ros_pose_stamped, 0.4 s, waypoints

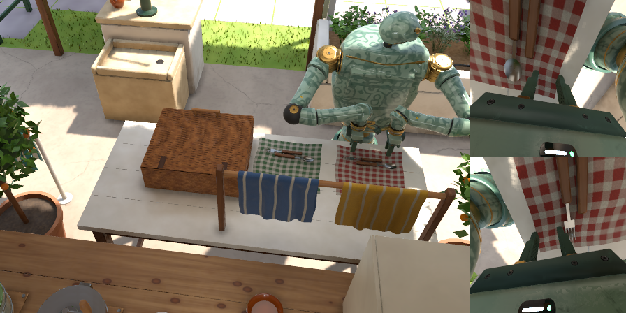R 307 -81 40, -1 0 -100, 100 0 -1, 36. L 310 81 39, 0 0 -100, -100 0 0, 36. Base. Camera 1772 -419 1474, -68 -10 -73, -14 99 0
right_pose: {position: {x: 0.3070, y: -0.0808, z: 0.0396}, orientation: {x: -0.708, y: -0.706, z: 0.001, w: 0.004}}
right_gripper: {position: 0.0360}
left_pose: {position: {x: 0.3096, y: 0.0806, z: 0.0385}, orientation: {x: 0.709, y: -0.705, z: -0.002, w: 0.002}}
left_gripper: {position: 0.0356}
base: {forward: 0.0000, left: 0.0000, turn_left: 0.000}

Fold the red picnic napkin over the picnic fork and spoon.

right_pose: {position: {x: 0.3070, y: -0.0805, z: 0.0158}, orientation: {x: -0.708, y: -0.706, z: -0.005, w: 0.005}}
left_pose: {position: {x: 0.3114, y: 0.0809, z: 0.0131}, orientation: {x: 0.709, y: -0.705, z: -0.001, w: 0.001}}
base: {forward: 0.0002, left: 0.0003, turn_left: 0.000}
